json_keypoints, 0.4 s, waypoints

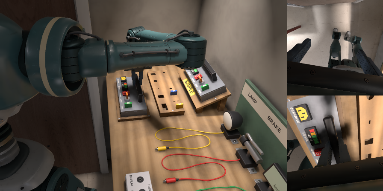R 413 -331 81, 0 0 -100, 31 -95 0, 17. L 293 196 298, 0 0 -100, 0 -100 0, 110. Base. Camera -405 -463 650, 78 10 -61, 14 -99 2
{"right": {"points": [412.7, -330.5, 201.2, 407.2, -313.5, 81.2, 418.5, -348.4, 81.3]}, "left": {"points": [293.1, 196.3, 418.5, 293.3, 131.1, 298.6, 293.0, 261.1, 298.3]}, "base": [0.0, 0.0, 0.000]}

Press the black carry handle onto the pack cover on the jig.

{"right": {"points": [412.8, -330.1, 205.8, 409.8, -321.3, 85.7, 416.0, -340.3, 85.8]}, "left": {"points": [293.1, 196.4, 419.0, 293.3, 131.2, 299.2, 293.1, 261.2, 298.9]}}
